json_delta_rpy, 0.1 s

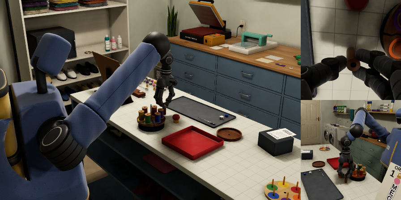R 749 317 78, -5 -2 -100, -97 -25 6, 9, tips 0 -17 176, 15 16 178, -15 13 177. Camera -105 -1404 899, 38 84 -38, 91 -41 -2

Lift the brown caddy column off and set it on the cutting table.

{"arm": {"position": {"x": 0.3, "y": 0.1, "z": -3.9}, "grip": 0.00}}
